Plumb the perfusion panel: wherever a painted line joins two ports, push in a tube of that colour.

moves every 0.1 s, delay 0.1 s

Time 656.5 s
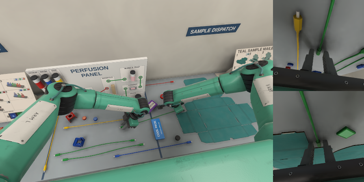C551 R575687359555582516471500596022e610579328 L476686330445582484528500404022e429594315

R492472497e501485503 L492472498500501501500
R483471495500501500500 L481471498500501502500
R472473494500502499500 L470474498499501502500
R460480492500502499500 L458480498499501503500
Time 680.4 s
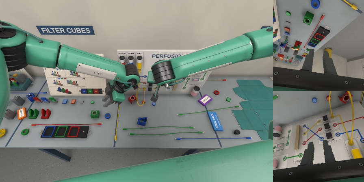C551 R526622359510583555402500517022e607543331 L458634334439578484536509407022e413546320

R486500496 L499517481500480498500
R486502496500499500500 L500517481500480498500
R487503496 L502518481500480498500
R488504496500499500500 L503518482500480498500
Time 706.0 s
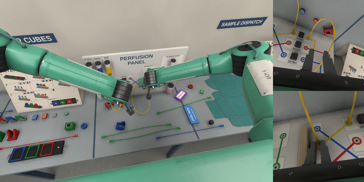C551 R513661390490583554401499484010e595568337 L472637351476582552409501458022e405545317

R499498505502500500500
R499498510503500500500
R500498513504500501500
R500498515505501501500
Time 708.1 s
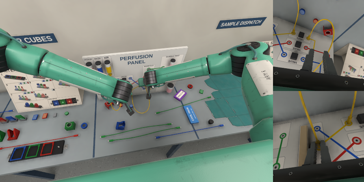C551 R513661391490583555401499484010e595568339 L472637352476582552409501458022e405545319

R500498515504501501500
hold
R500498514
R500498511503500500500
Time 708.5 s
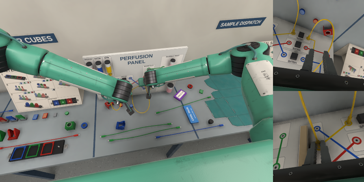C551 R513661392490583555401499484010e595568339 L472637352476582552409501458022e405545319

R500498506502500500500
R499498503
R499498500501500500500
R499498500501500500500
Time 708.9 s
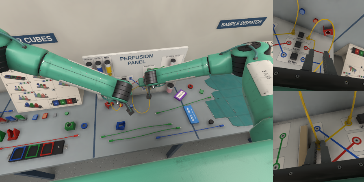C551 R513661390490583554401499484010e595568337 L472637351476582552409501458022e405545317

hold
hold
R499499501501500500512 L496500497500499500500
R499498502 L491501495500497500500
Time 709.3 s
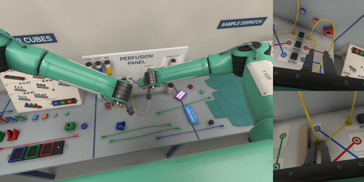C551 R513661390490583554401499484010e595568337 L472637351476582552409501458022e405545317

R499498500 L483502492500495501500
R500497496 L477503489500493501500
R501494491501501500500e502495500 L470504485501490501500
R502490487500503500500 L466505483501488502500e484502494
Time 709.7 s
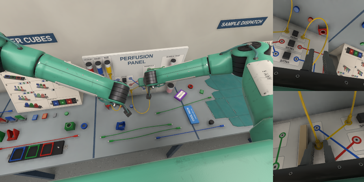C551 R513660389490583555401499484022e596567337 L463639347470582550414500448022e400546315

R502488481500506500500 L464505483501488502500e483502493
R502487477501508500500 L465505484501488502500e483502493
R499489473501511500500 L466506483501489502500
R495491471500514499500 L467505483500489502500
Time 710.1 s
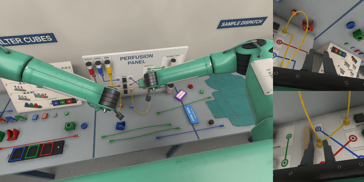C551 R514656382495582556400499493022e597566337 L450641341461580545423499436022e393547312

R490494471500515499500 L466506483500488502500
R486497472501516500500 L464506483501488502500
R483500472501517500500 L464506483501488502500
R481500471501518500500 L463505482501487502500
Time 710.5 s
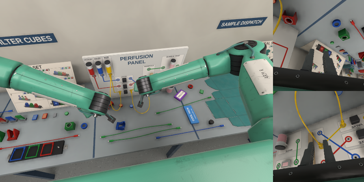C551 R509654369511582556402500519022e588570340 L433644333451579538437498422022e384549308

R481500470501518499500 L463506481501487502500
R481501470500518499500 L462506481501487502500
R480501470500519500500 L462506481501487502500e470515478
R480501470501519500500 L462506480501486502500e468517475
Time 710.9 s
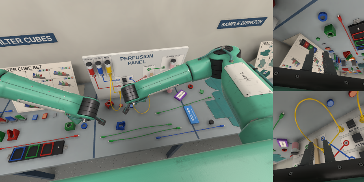C551 R501654357526582551410501545022e573577341 L417647326443577529453498412022e373553300

R480501469501519499500e457507502 L461506479500486502500e472513475
R480500470501519500500e454494503 L462506480500487502500e477506478
R482500473501517500500e458489502 L467505483501488502500
R485500476500514500500e464494499 L472504485501490502500
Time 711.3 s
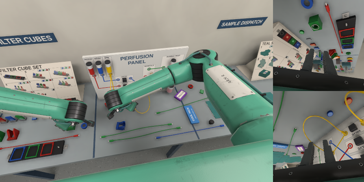C551 R494655346539581545424501565022e555577342 L403649319437576518469497405022e363556290

R489500481500511500500e473497498 L479503488501492502500
R493500485500509500500e480498498 L484502491500494501500
R494500488500507500500e483498498 L487501492500495501500
R494500488500507500500e483497498 L487501492500495501500
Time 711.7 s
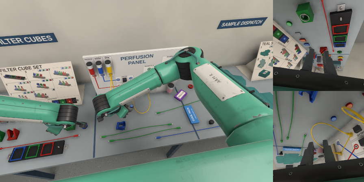C551 R489655338546580538435501576022e546576342 L394651314434574512479497402022e359556285

R491500485500508500500e481494498 L484502490501494501500e489508483
R489499482500510500500e476492497 L480503489501492501500e485513476
R488500481501511500500e475491496 L477503487500492501500e486511477
R489500482501511500500e476492495 L479503488500493502500
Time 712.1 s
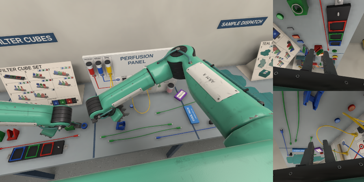C551 R485655332551580532445501584022e536572340 L387653310432573506489498401022e353560276

R492500486500509500500e482493496 L485502491501494502500
R496500490500506500500e487494497 L491500494501496501500
R499500495e492497498 L496499497500498500500
hold
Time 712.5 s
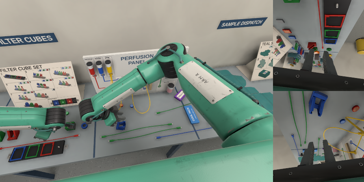C551 R482655327555579527455501589022e530570339 L380654307431572501497498400022e351560273

L501499499
R501499499
hold
hold
R502499500 L502499499
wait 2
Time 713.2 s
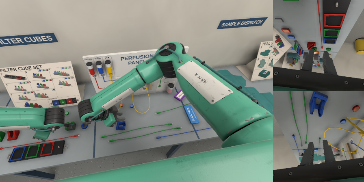C551 R482655327555579527455501589022e531570339 L380654307431573501497498400022e351560273

R502499499 L502498500
hold
hold
L501499499 B500502500
B500510500
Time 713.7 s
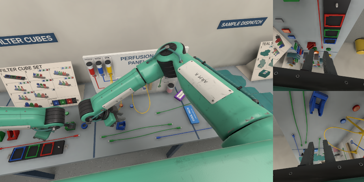C551 R482655327555579527455501589022e530570339 L380654307431572501497498400022e351560273

B500521500
R498499499500500500500 B501533499
B501543500
B500552500
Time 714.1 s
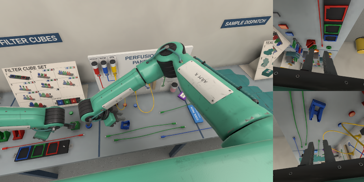C551 R481655327554580527455501589022e533570339 L380654307431572501497498400022e353560273

B500558500
B501562499
B501564500
B501564500
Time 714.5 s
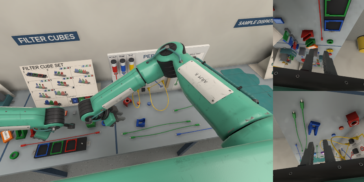C551 R482655327555579527455501589022e530570339 L380654307431573501497498400022e351560273

R502500499 B501562500
B500557500
B500551500
B500543500
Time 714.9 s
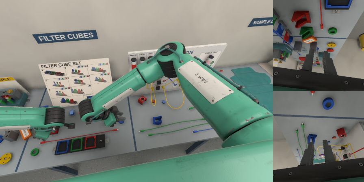C551 R483655327555579527455501589022e534570340 L381654307431573501497498400022e354560274

B501533500
B500521500
B500510500
hold
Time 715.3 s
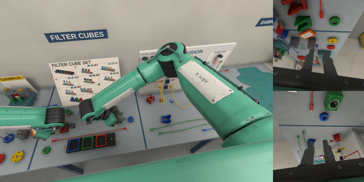C551 R483656327555579527455501589022e533570339 L382654307431573501497498400022e352560273

hold
hold
hold
hold
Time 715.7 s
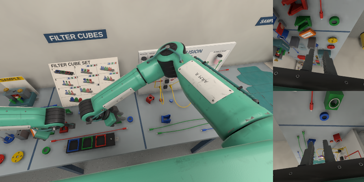C551 R482656327555579527455501589022e530570339 L380654307431572501497498400022e350560273

hold
hold
hold
R501504499500502500500 L501504498500498500500
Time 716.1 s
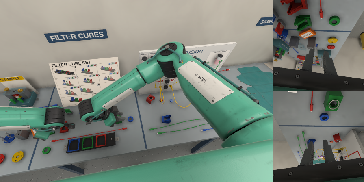C551 R482656327555579527455501589022e531570339 L381654307431573501497498400022e351560273

R500510499500504500500 L500510497500496501500
R499519498500507500500 L499518497501494501500
R499525498501509500500 L500525497501492501500
R500531498501511500500 L500531496501490502500
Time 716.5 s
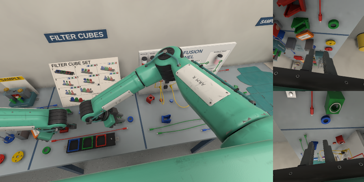C551 R481663327557579522464501593022e529576337 L380661306430572495505499400022e353565276

R500534498501512500500 L500534496501489502500
R501532498500510500500 L500531497500490501500
R501525498500507501500 L501524497500493501500
R501517498500504501500 L501516498501496501500
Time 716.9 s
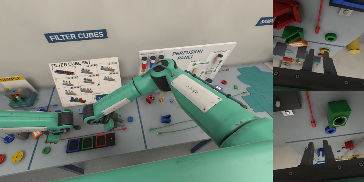C551 R481676326560579513478500597022e527586334 L380674305430570486519499402022e357574280

R501510499501502500500 L502509499
R501504499 L502504499
L501500499
hold
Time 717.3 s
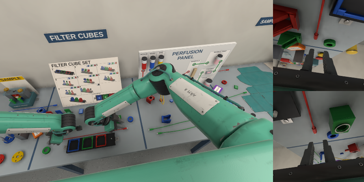C551 R481679326561578513479500598022e526588333 L380677305430570486520500402022e358576281

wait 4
L500499499
hold
hold
hold
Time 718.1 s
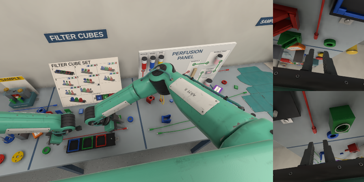C551 R481679326561579513479500598022e527588333 L379677305430570486520500402022e358576280

R502501498500501501500 L501501502
R502504497 L500504504
R503510496499502500500 L500508506500501500500
R503514496499502500500 L500513506e505511503
R502517496500502500500 L500517504e504517499
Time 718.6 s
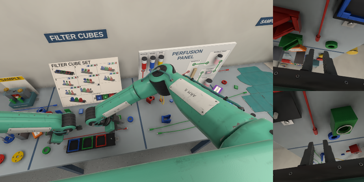C551 R482683325561579511482501598022e527590332 L379681307430570486520500402022e359579282

R501518498 L500518501e504518498
R501515498 L500515500
R501511499 L501511499
R501506500 L502506500
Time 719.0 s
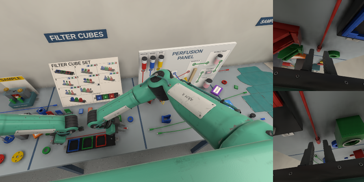C551 R482689325561579510483500598022e526594330 L379688308430570486520500402022e361584281

R501503499 L501503500
R501501499
hold
hold
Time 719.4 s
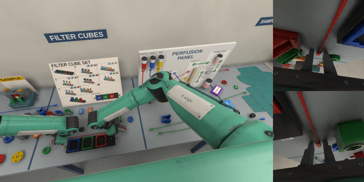C551 R482690325561579511483500598022e525595330 L379689308430570486520500402022e361585282

R501501499500500501478 L501500499499500500478
hold
hold
hold
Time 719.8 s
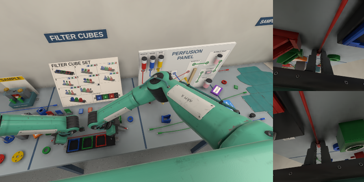C551 R482690325560579510483500598010e525595330 L379689309430570486520500402010e361585282

hold
hold
R501497500 L501496499
R501492500 L501492499500501499500
R500484499501498501500 L502483500500502500500
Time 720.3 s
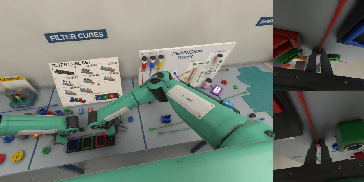C551 R482688324560579511482500598010e526594330 L379687308430570486519499402010e361584281

R499476499501496501500 L504475501500504500500
R499470500502493502500 L508467503500507500500
R501466502503491504500 L512463505500510500500
R506467506503488505500 L519463508500513501500
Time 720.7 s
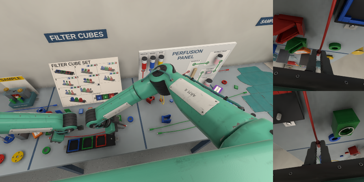C551 R481677325556581518473496596010e528585335 L382675310430571493509499400010e358577280

R512471510503486505500 L526464511500515501500
R519476513504485506500 L535466515500516501500
R524480516505484506500 L542468517500517500500
R527483518505484506500 L547469518500518500500
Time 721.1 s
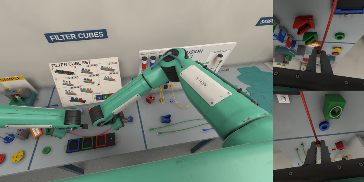C551 R489666332541584536451487586010e539573341 L398659317430570512483499402010e361571286

R527484518504484506500 L548470519501518500500e525486529
R528484518504483507500 L549470519501517500500
R528484518505483507500 L549471519500517500500
R528484517505484506500 L548471518500517500500
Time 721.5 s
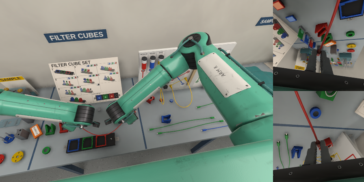C551 R499661339524585548436477573010e555561344 L415649324434570528461500408010e372565298

R526484515504485505500 L546472517500517500500
R522486513504487505500 L540476515500514500500
R518489510503489505500 L532481512500511500500
R513492507502492503500 L522487508501508500500
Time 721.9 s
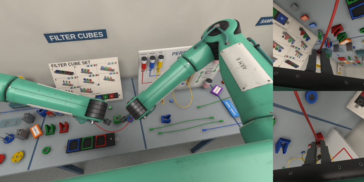C551 R508655344507583555425468558010e571553344 L432639331441570540443499418010e381559306

R508495504501495502500 L514491505501506500500
L506496502
hold
hold
